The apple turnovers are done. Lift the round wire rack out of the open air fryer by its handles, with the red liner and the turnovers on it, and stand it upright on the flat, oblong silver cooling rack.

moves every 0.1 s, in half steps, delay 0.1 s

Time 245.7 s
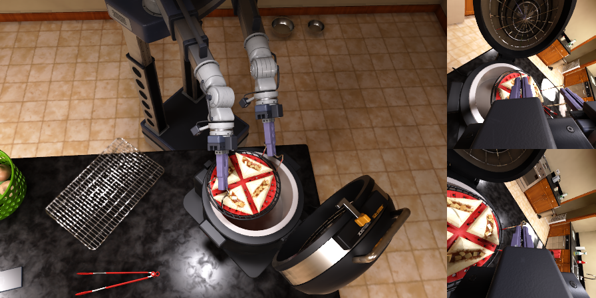C561 R496724339499553415438433459004e488691416 L533724364507553416436438456003e525691441

R387496540499530502500 L407494498497534501500
R386498542500532500500 L403494498497534501500
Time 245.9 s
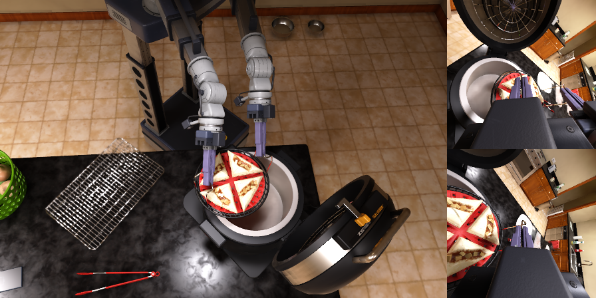C561 R484724343489553416434432466004e483691420 L524724363497553415431438463003e523691441

R385498543502532501500 L401494497498536499500
R385498546502532501500 L398496497498536499500
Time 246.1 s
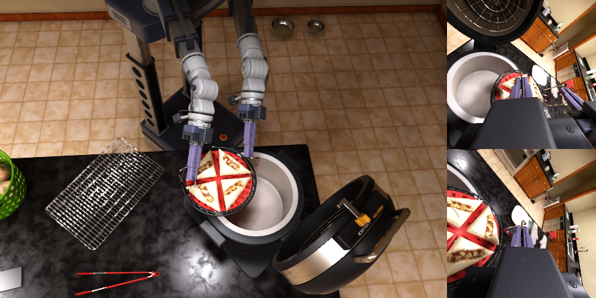C561 R475724346483553417432433472004e478691423 L517724362490553416428438469003e519691440

R387496547502532501500 L398494497497536501500
R387498547500532500500 L396494498497536501500
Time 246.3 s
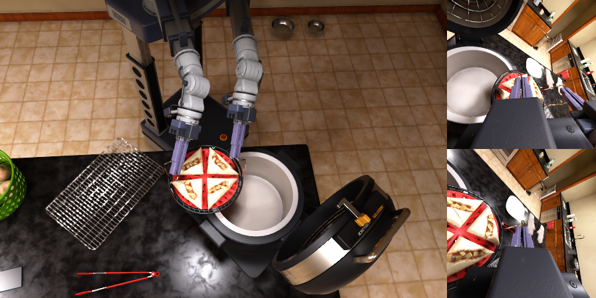C561 R461724351471553420428433482004e473691426 L504725361478553418424438480003e516691438

R386496549500534500500 L391494497497538501500
R386498549502534501500 L388496495497538501500
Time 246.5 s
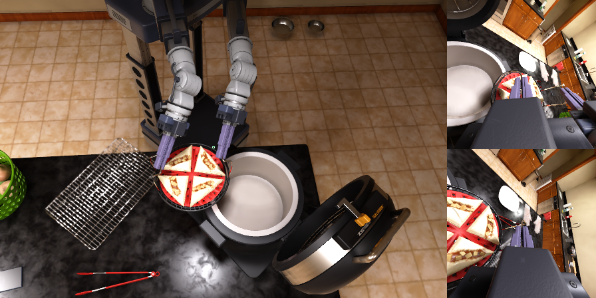C561 R452724354464553423427433488004e468691428 L496724361471553420423438486003e512691435

R387498550502534501500 L387496497497538501500
R390498549502534501500 L384494497499538502500
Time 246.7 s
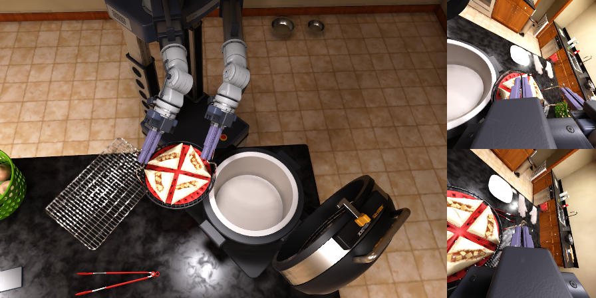C561 R440724359454553428426433497004e463691429 L485725360462553425422438496003e507691432

R389496551500534500500 L381494498499538502500
R390498549500534500500 L380494497499538502500
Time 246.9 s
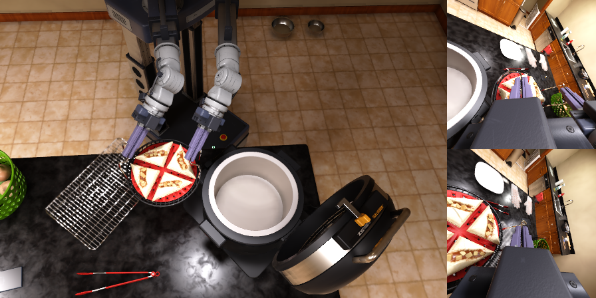C561 R426724365444553436427432509004e458691430 L470725359450553431422438508003e502691427

R393498549500534500500 L379494498497538501500
R397496549502534501500 L379494498499538502500
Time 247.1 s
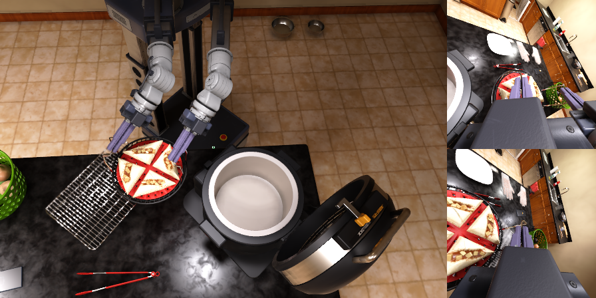C561 R414724370436553444428433518004e453691430 L458725358442553438424438518003e495691422

R401498547502532501500 L380494499499538502500
R405498545501532498500 L382494501499536502500
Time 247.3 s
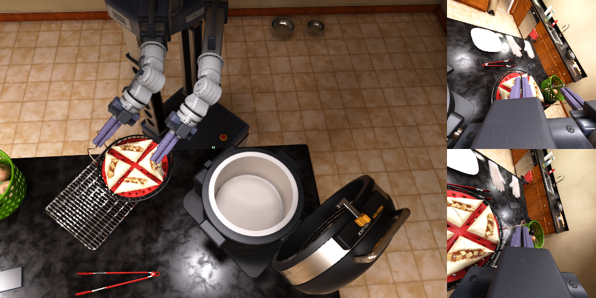C561 R407724373431553450430432525004e448691430 L448725358437553444426438525003e489691417

R408498544501530498500 L384494502499534502500
R413496543500530500500 L385494503499534502500
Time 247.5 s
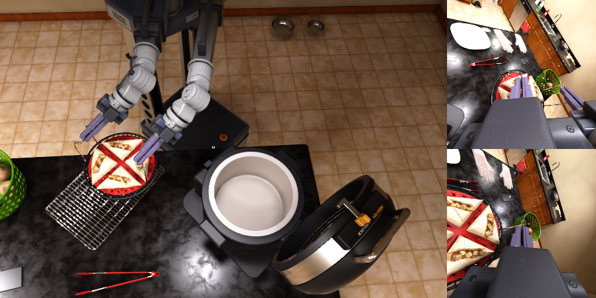C561 R397724377426553458434433532004e443691429 L436725357431553452429438533003e481691412

R421496539500528500500 L393494501499532502500
R433496532502524501500 L407494503499528502500
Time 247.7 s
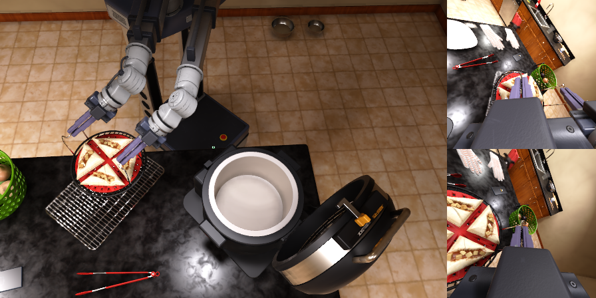C561 R386724382421553468439433541004e438691427 L422725357425553462434438543003e474691406

R443496527503520499500 L420494504499524502500
R458498520501514498500 L440492503499518502500
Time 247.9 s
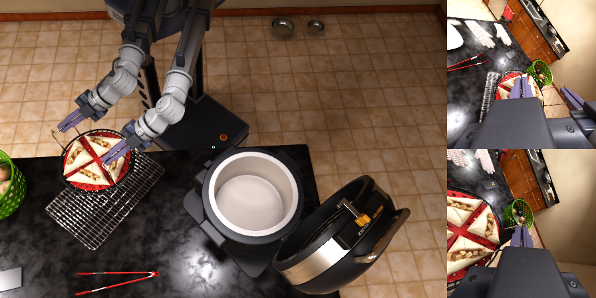C561 R380724385419553474441432545004e434691426 L415725357422553466437438547003e468691402

R473498516501510498500 L459492504499514502500
R487498508 L481492504
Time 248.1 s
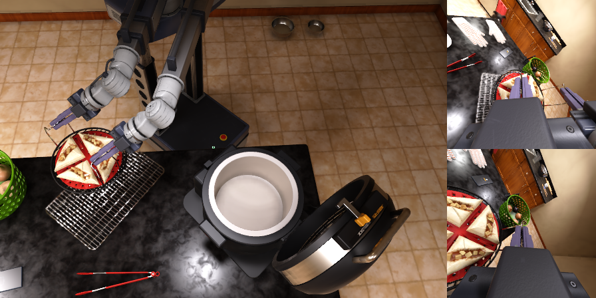C561 R376724386418553478444433548004e432691425 L410725357421553471440438550003e464691400

L495494504
hold
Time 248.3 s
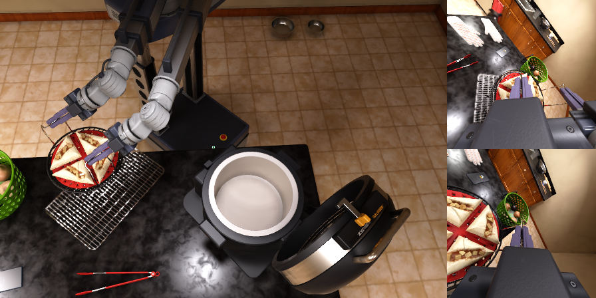C561 R375724387418553479445433549004e431691425 L408725357420553472440438551003e464691400

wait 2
R504502501 L502498501
R504512501e499514497 L502508501e499514497
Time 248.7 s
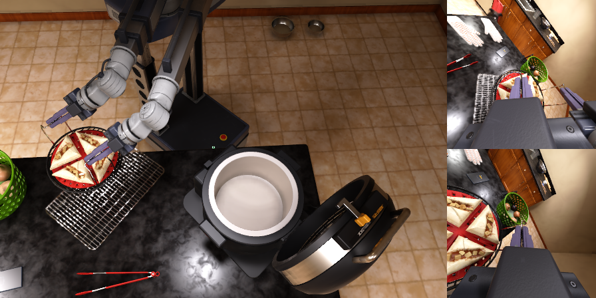C561 R375725387418553479445432549004e431691425 L408725357420554472440438551003e463691400

R504524501e499526497 L502520504e501526498
R504534501e498538499 L502530504e500538500
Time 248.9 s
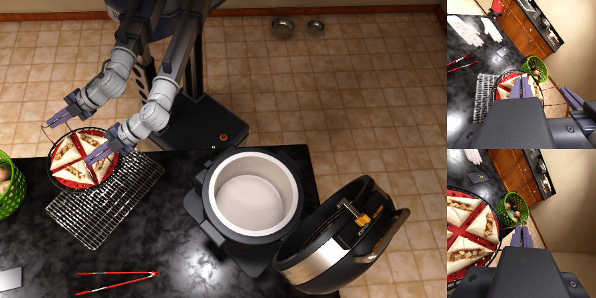C561 R375726387418553480445432549004e431693425 L408726357420554472440438551003e464693400

R504544501e498542499 L501538503e498542499
R504552501e497546498 L501548503e497546498
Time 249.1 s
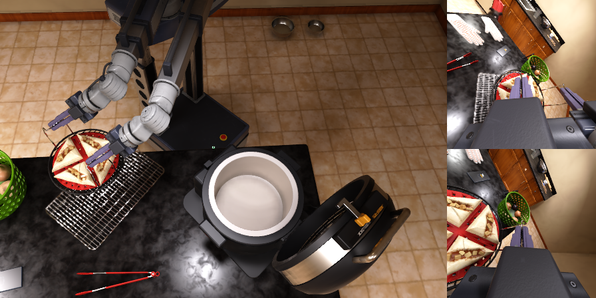C561 R375730387418553479444432549004e432698425 L408730357420554472440438551003e464698400

R504558501e495548497 L501554503e495548497
R504556501e495548497 L501552503e497548498
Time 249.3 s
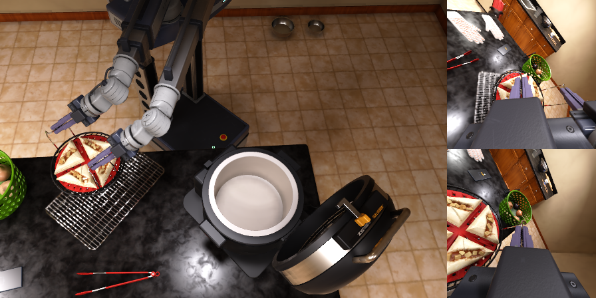C561 R375737387418554480444433548004e431703425 L408737357421555472440438550003e463703399

R503554502e497548498 L501548503497504505500e497548498
R503550502e497548498 L501546503e498548499
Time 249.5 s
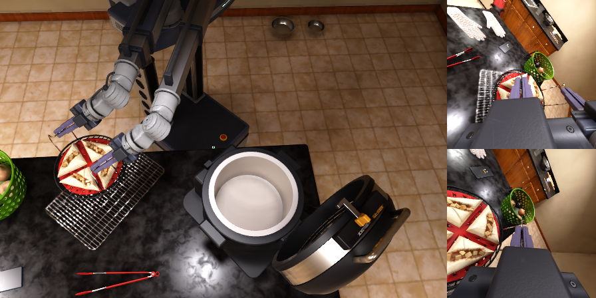C561 R375741387418554480444433548004e431708425 L408741357421555472439438550003e463708399

R503550502e498548499 L502546504e499548502
R504552501e497548498 L502548504e497548501
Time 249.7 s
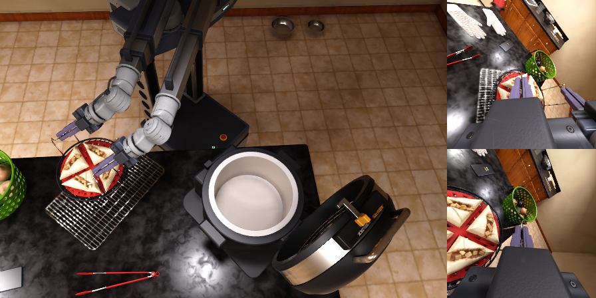C561 R375747387418554480444433549004e431713425 L408748357421555473440439551003e463713399

R503552499e497548498 L502548504e497548501
R502552501e497548498 L501548503e497548501
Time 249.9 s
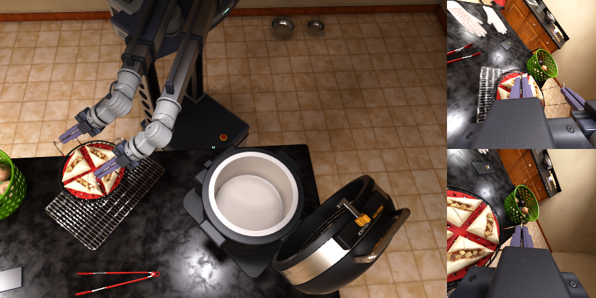C561 R375751387419554480443433548004e431718425 L408751357421555472439439551003e463718399

R502550501e498548499 L501546503e497548501
R503550502e498548499 L502544504e500548500
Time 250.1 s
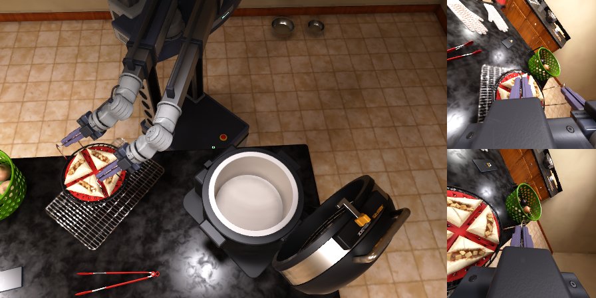C561 R375756387419554480443433548004e431723425 L408756357421555472439439551003e463723399

R504552501e498548499 L502546504e500548500
R504552501e498548499 L502548504e497548501
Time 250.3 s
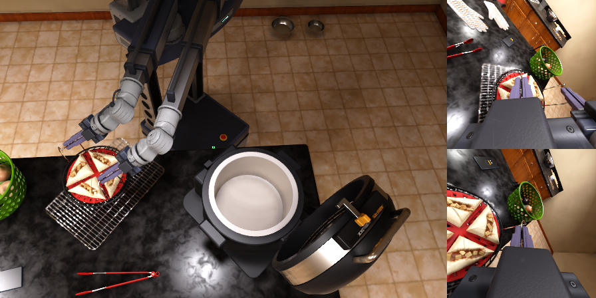C561 R375761387418554480443433548004e431728425 L408761357421555472440439551003e463728399

R504552501e497548498 L501548503e498548499
R502550501e498548499 L501544503e497548501
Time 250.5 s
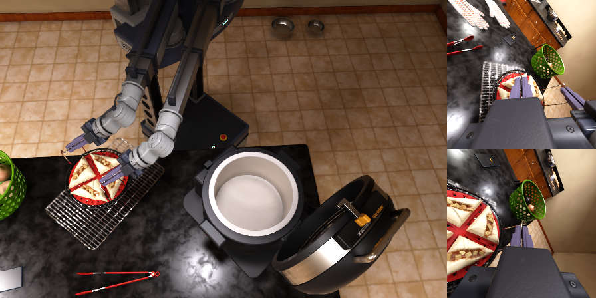C561 R375767387419554480443433548004e431733425 L408768357421555472440439551003e463733399

R502550501e498548499 L501546503e497548501
R503550502e498548499 L502546504e499548502
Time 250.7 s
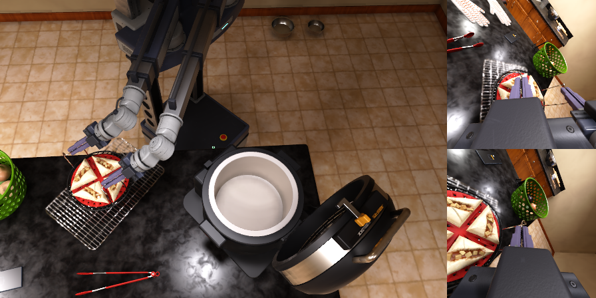C561 R375771387418554480443433548004e431738425 L408771357421555472440439551003e463738399

R504546501e498548499 L502542504e500548500
R504540501e503548499 L502536504e503548502
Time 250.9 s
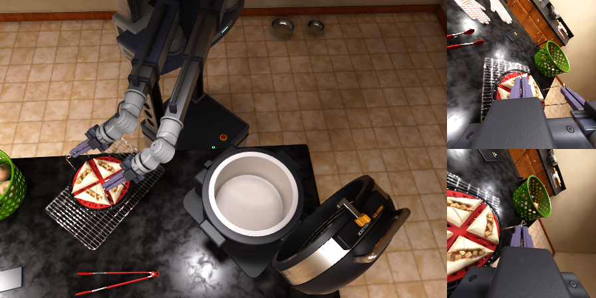C561 R375777387418554480444433548004e431743425 L408777357421555472440439551003e463743399

R503530499e501538498 L501526503e502538501
R502518501e498522499 L501514503e500522500
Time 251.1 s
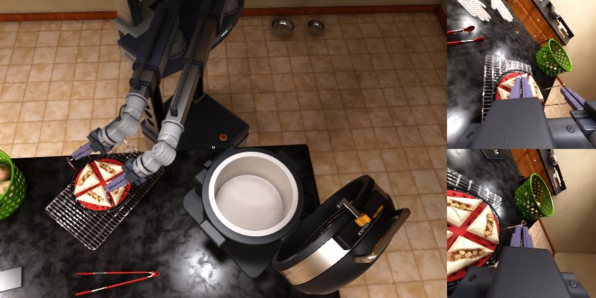C561 R375781387418553479445432549004e432747425 L408781357420553472441438551003e464747399

L501500503499502502500
R504498501
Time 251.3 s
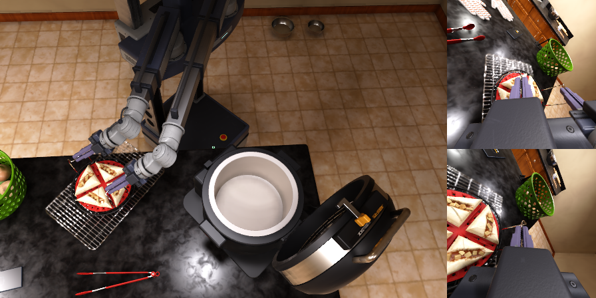C561 R375781387418553480445432549004e431748425 L408781357420553472441437551003e464748399

hold
hold
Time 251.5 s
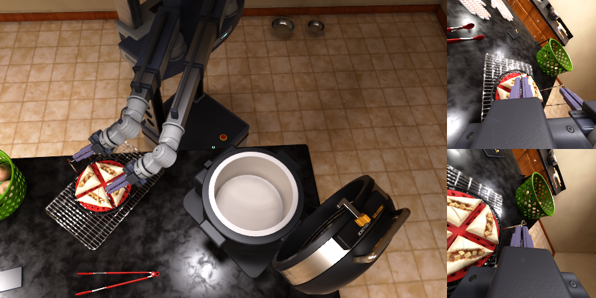C561 R375781387418553480445432548004e431748425 L408782357420553472441437551003e464748399

R504500501500498500519 L502498501500500500519
hold
hold
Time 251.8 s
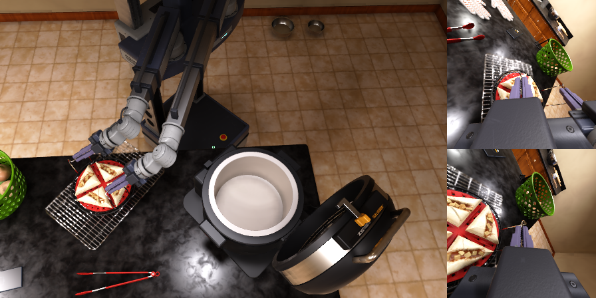C561 R375782387418553480445432548004e431748425 L408782357420553472441437550003e463748399

hold
R504498501
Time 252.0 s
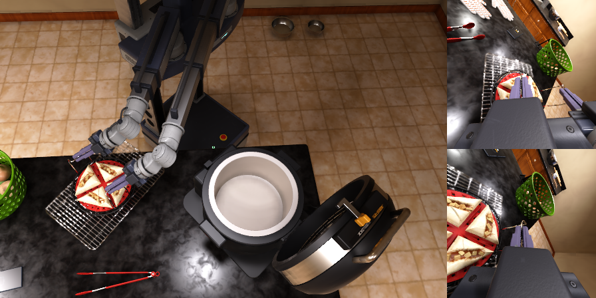C561 R375782387418553480444432548008e431748425 L408782357420553472441437550009e463748399

hold
R502496501 L503494502
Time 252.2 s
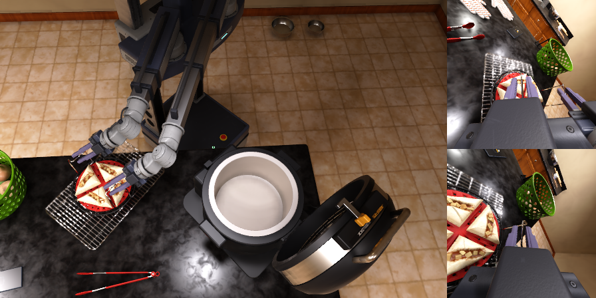C561 R375782387418553479444432548023e432748425 L408782357420553472441437551022e463748399

hold
R504496501 L504494501499500502500
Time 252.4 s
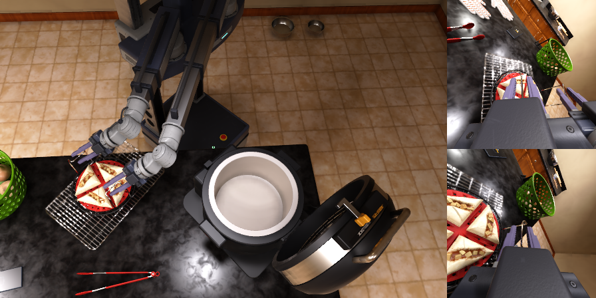C561 R375782387418553479444432548023e432748425 L408782357420553472441437551022e464748400

R514486500498500506500 L514486500497500505500
R524474499497500512538 L526474501495500511538
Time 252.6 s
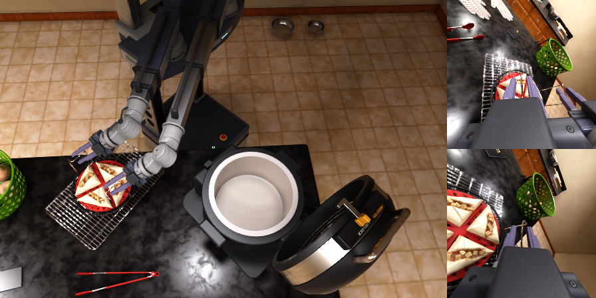C561 R375782387418553479444432548023e433748425 L408781357420553472441437551022e465748400

R542462499495500518500 L542460502493500517500
R552452501493502522540 L553450504492500523540
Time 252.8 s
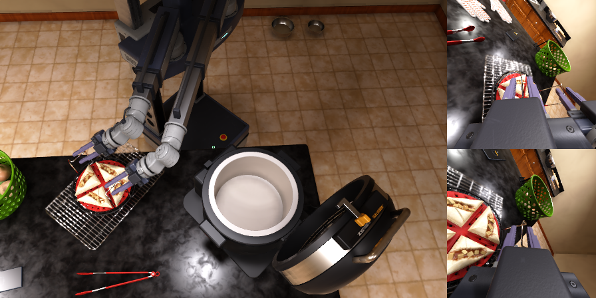C561 R378779387415549478448430549023e437748425 L411779357417548471444436552022e469748400

R564448504493500524540 L562446512492500526540
R568446509493500524540 L567446516493500524540
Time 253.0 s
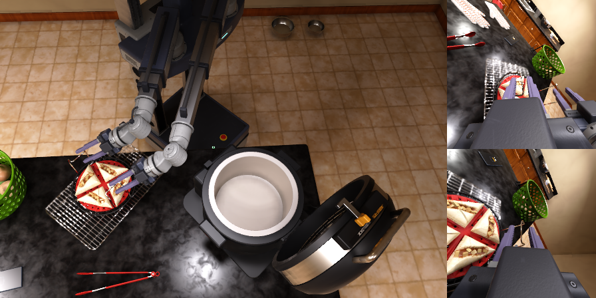C561 R384774387412541478453428551040e443748426 L416774358414541470449433554022e477748402

R560454511496500521535 L557452516494500520540
R544464510497500515500 L543462512494500516540
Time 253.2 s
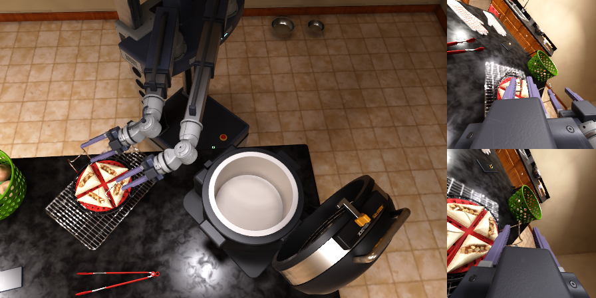C561 R391769388409533477459425552058e449748428 L423769359411533469455430556027e483748404

R521480504499500509500 L522478507496500509540
R508490503 L509490504498500503540
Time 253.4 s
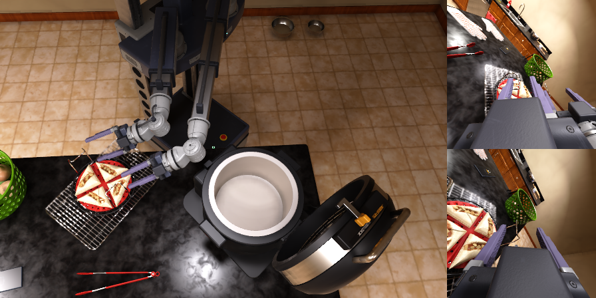C561 R394767389407529476463424553076e452748429 L427766360409528468458429557045e486748406

hold
hold
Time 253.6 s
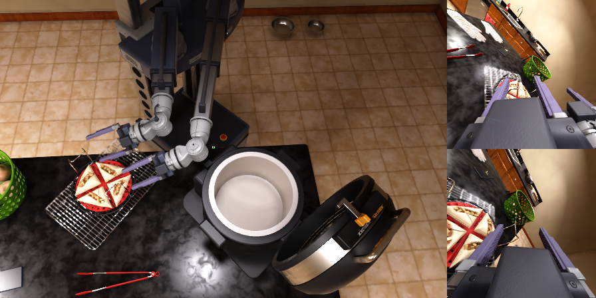C561 R395766388407528476463424553080e452748429 L427766361409528468458429557063e486748406

hold
hold
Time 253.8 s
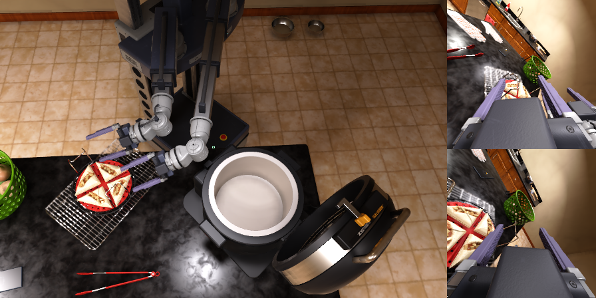C561 R395766388407528476463424553080e452748429 L427766360409528468458429557080e486748406

hold
hold
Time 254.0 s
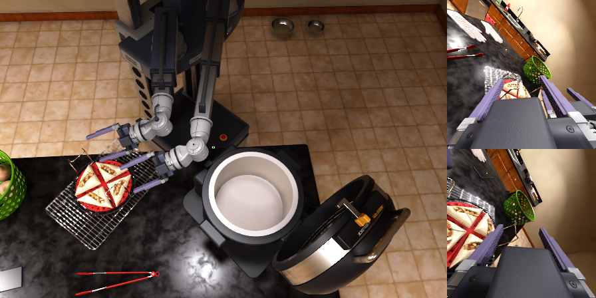C561 R395766388407528476463424553080e452748429 L427766361409528468458429557080e486748406

hold
hold
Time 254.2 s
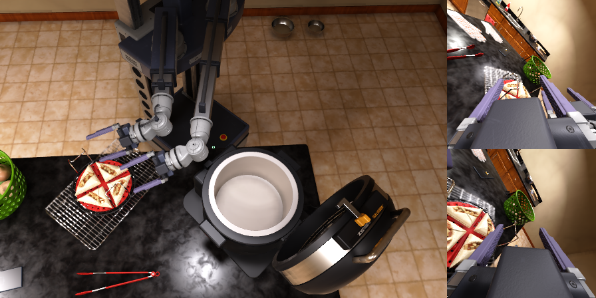C561 R395766388407528476463424553080e452748429 L427766361409528468458429557080e486748406

hold
hold
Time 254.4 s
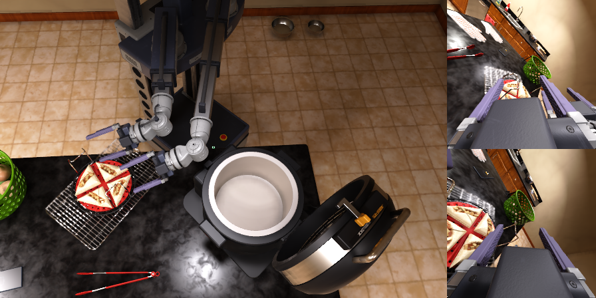C561 R395766388407528476463424553080e452748429 L427766361409528468458429557080e486748406

hold
hold
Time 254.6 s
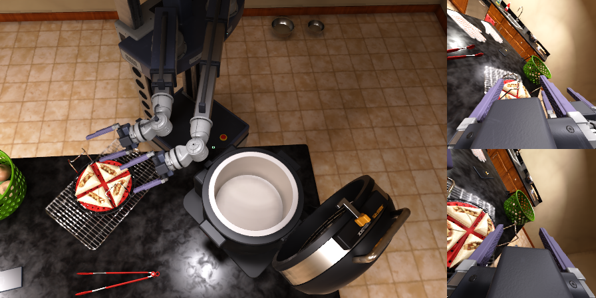C561 R395766388407528476463424553080e452748429 L427766361409528468458429557080e486748406

done
